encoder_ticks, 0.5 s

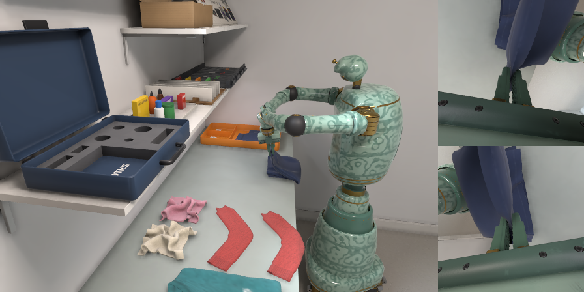R joints 98 18 -98 88 132 -99 8, 463 -41 943, -19 6 -98, 98 2 -18, 7. L joints 100 25 -100 93 133 -99 6, 461 88 946, -20 -6 -98, -98 -1 20, 6. Torso joints 316. Base. Camera 432 1607 1606, 19 -91 -38, -98 -20 0
3159,2250,929,3045,3545,922,2137,7,3181,2337,906,3102,3563,927,2122,6,316,0,0,2048

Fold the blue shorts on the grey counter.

3103,2203,932,2899,3563,897,2051,5,3124,2289,907,2962,3577,906,2041,6,316,0,0,2048
